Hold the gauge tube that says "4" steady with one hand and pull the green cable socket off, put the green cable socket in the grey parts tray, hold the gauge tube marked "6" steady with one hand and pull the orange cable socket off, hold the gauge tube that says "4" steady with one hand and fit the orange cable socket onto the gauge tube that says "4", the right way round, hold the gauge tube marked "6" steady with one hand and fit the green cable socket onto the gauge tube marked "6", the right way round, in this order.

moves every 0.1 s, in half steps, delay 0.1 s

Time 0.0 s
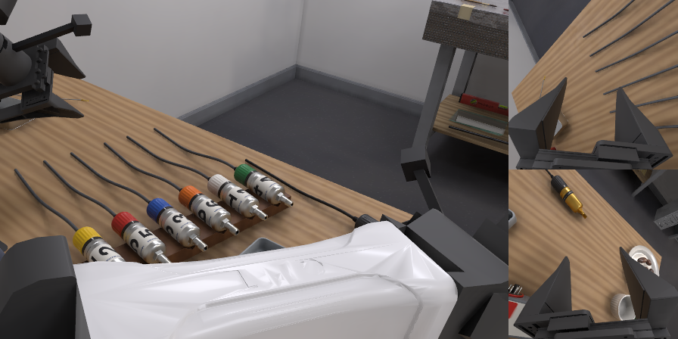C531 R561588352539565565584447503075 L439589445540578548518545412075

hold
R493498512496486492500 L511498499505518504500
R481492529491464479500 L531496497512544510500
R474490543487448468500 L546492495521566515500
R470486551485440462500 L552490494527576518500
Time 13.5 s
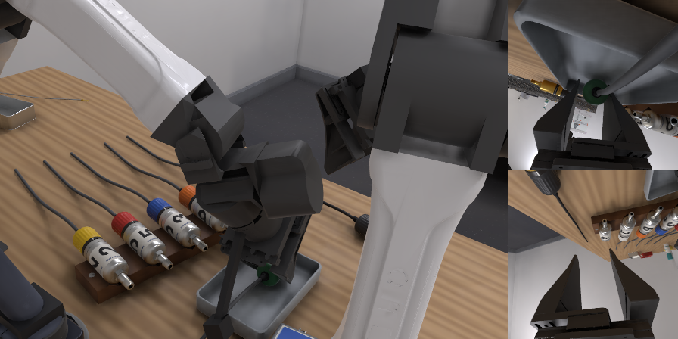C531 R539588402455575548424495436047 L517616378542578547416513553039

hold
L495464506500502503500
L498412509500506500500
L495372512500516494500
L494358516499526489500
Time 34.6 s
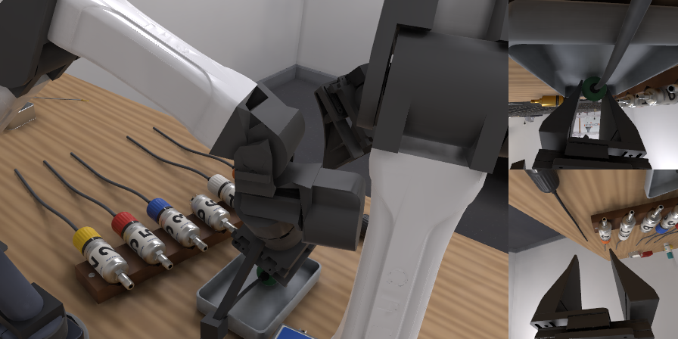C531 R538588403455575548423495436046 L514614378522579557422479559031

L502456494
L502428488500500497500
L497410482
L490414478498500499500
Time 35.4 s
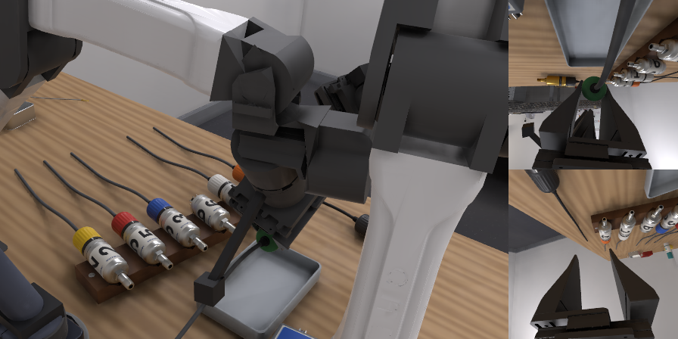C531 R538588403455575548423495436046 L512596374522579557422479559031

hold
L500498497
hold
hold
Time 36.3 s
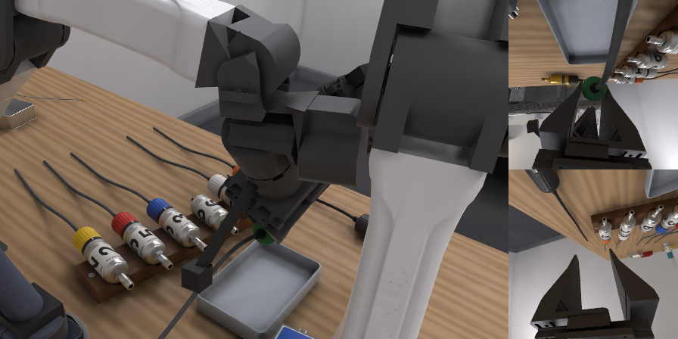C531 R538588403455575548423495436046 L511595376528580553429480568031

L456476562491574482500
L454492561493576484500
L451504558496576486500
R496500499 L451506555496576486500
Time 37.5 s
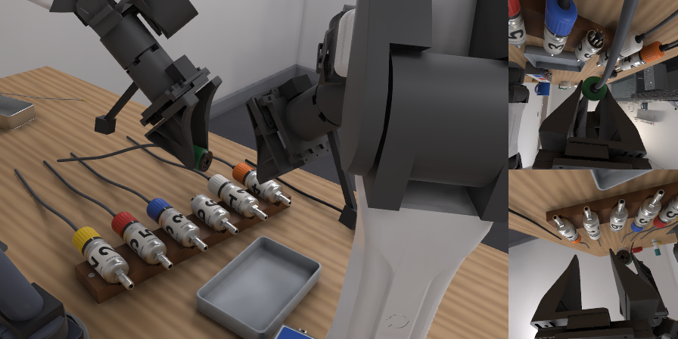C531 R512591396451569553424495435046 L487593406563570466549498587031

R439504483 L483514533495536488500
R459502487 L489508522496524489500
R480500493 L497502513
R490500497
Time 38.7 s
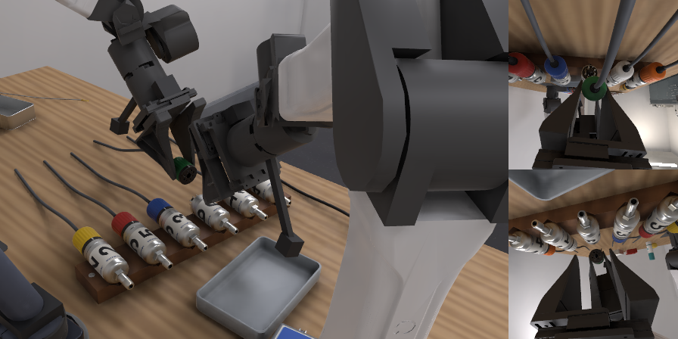C531 R497601396450567554423495436046 L482603412552569449572497569031

R497546503 L508532494
R499532502 L507518495
R498522499 L505510497
hold
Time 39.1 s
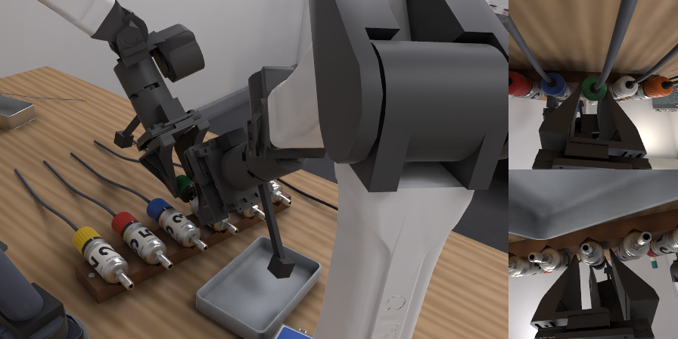C531 R496609397450568554424495436046 L483609411549571450574496568031

hold
hold
R503504503
R505502504501500498468
R502500504
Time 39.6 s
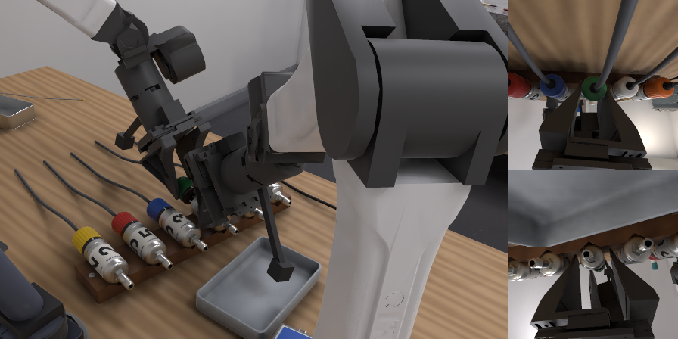C531 R496611397450568554423495436047 L483609410549571450574496568031

hold
hold
R501506498498500499500 L501502498
R508530478487502494500 L506498492501502498500
R516552456475502492500 L510496485503502497500
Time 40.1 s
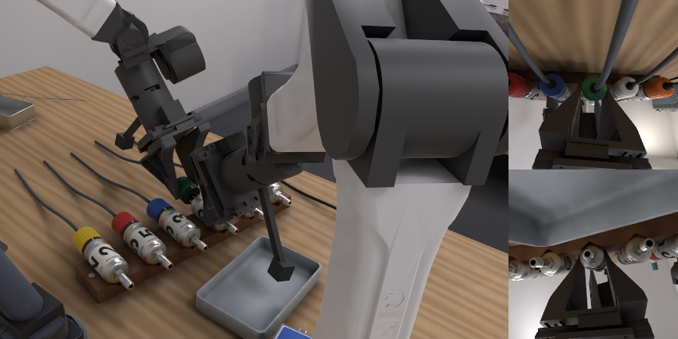C531 R496611397450568554424495436031 L483609410549571450574496568031

R517556452474504491500 L511500483501502496500
R513556451 L511502483498502496500
L511502483497504495500
L512500486494506495500
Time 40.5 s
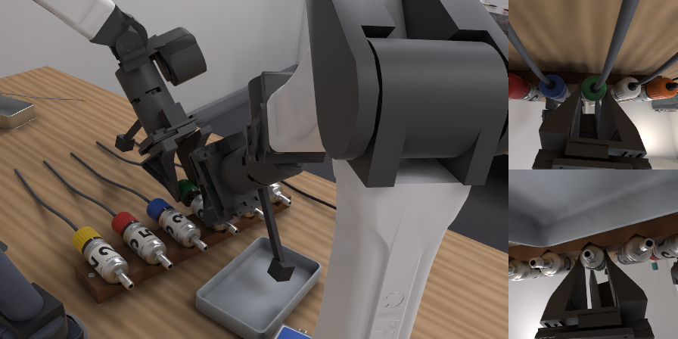C531 R496611397451568554423495436031 L484610409549572451573496568031

L512494486481504497500
L514492486471502494500
L513490488481502476500
L513490488498502456500
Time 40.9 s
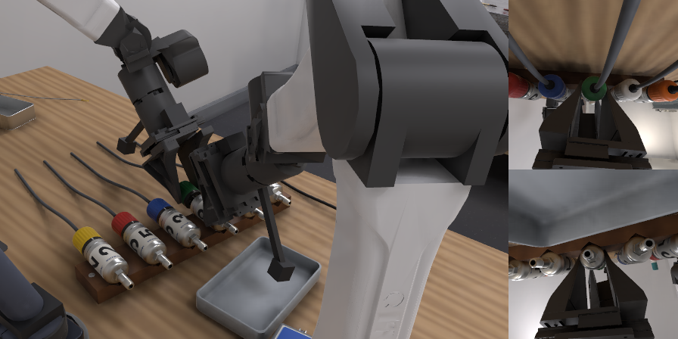C531 R496611397451568554423495436031 L484610409549569447574500568031

L514490486496504468500
R513554453475502492500 L518484481483508489500
R502544470483500496500 L525472464476514491500
R492534485490496499500 L534462447478518479500
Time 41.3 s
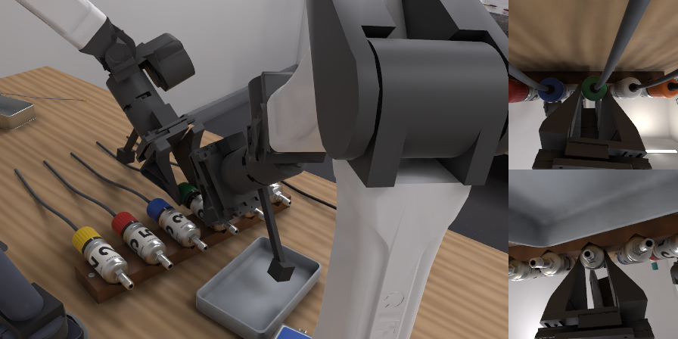C531 R496611397450568554424495436031 L485611409557561445573493568031

R492532488493496499500 L535462446481516473500
hold
hold
R479514506502494504500 L547448422477524468500
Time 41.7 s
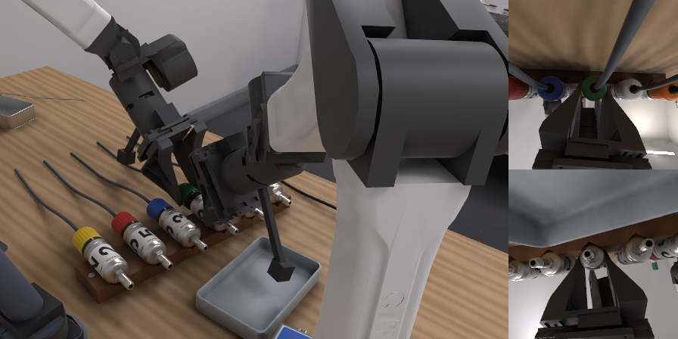C531 R496611397450568554424495435031 L485610408556560444573496568031

R466494521512490507500 L556436396470532461500
R456484534518486510500 L559422380462538455500
R447472544525484513500 L563408363457548448500
R434454560536480517500 L568392345451556440500
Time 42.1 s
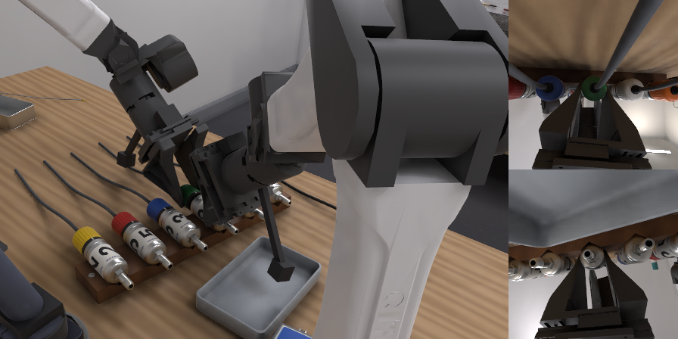C531 R496610397450567554424495435031 L485610407557559443572497569031

R423434573546474520500 L570376326444564432500
R405410582558466525500 L571362309438572422500
R393392587566460527500 L573352298432576416500
R500500500500500500500 L500500500500500500500
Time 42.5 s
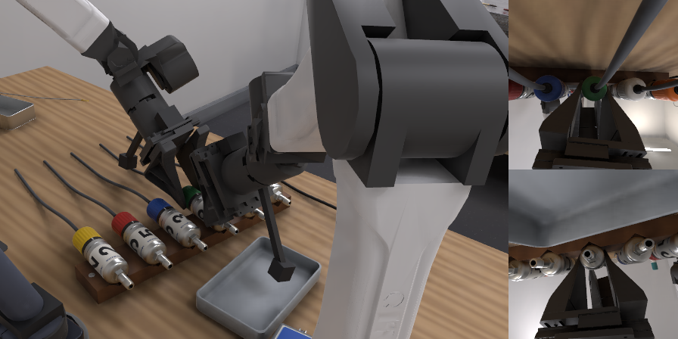C531 R495610397449567554424495435031 L486610405556559441575495566031

hold
hold
hold
hold
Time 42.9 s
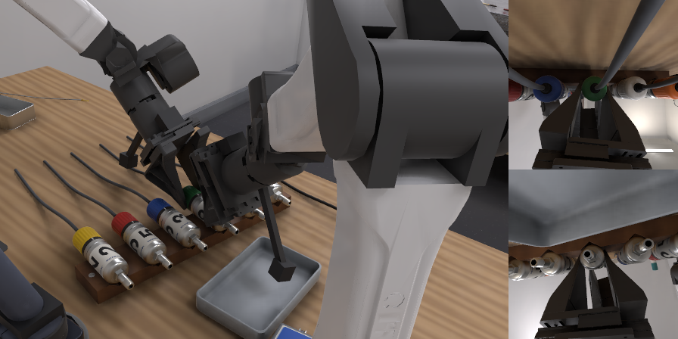C531 R496610397450568554424495436031 L485612406555562445573495568031

R511534468483502496500 L500502513497498503500
R524564437466506490500 L490514531504490511500
R524570431462506489500 L486518532507490514500
R522568430
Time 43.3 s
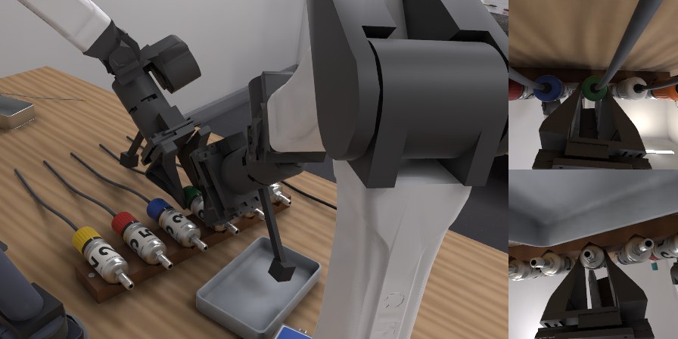C531 R497611397451569554423495436031 L486611407557562446571496570031

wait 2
R509540455477504496500 L489510509502498504500
R497516476489500501516 L501500496500504497512
R497512482492500501500 L502500494500504497500
L501500496
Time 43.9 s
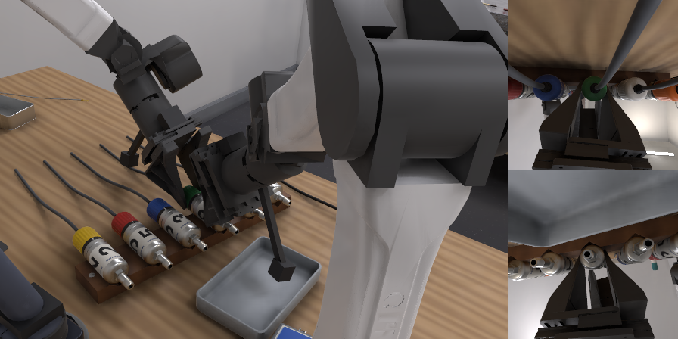C531 R496611397450568554424495436037 L487611407557561445572495569040

R501514483 L498502499500502500500
R501506483 L499496502
R505472488494502500500 L499464502
R511434493497500500500 L497428510500500497500
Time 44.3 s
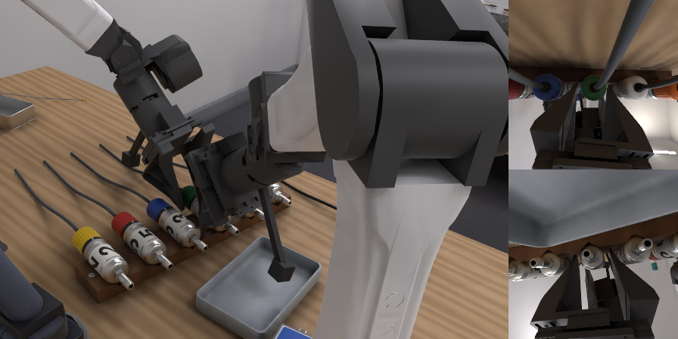C531 R496611396450568553424495436047 L487610407557561444573495569043

R520408488503500500500 L484404526
R532400480 L468404538
R541408464504500501500 L452414541
R542416457 L447422542
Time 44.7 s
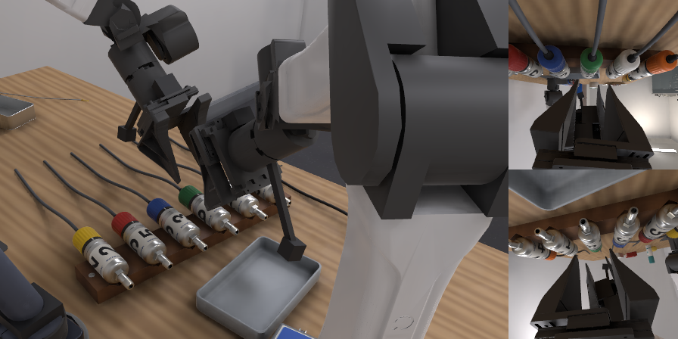C531 R499599394450569553423495436047 L484598411557560445572494569043

R537428456 L452434535
R531440460 L461448530498500499500
R523456470 L472462521
R515470482 L481474516
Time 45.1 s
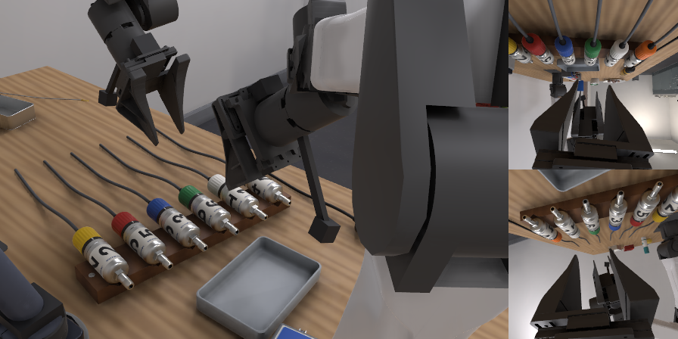C531 R506586387450568554424495436047 L476587417557561444572495569043

R509480492 L491486511500500500500
hold
hold
L500498503
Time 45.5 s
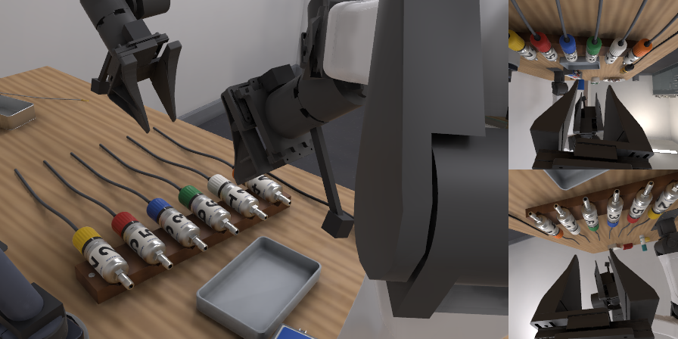C531 R508583385450568553424494436047 L474584419557561444572495569043

hold
hold
hold
hold
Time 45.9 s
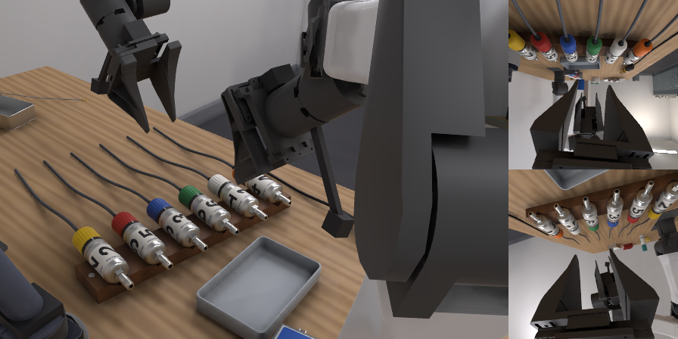C531 R508583385450568553424494436047 L474584419557561444572495569043

hold
hold
hold
hold
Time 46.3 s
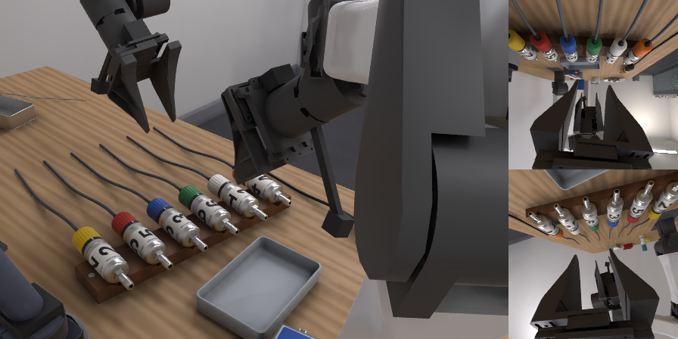C531 R508583385450568553424494436047 L474584419557561444572495569043

done
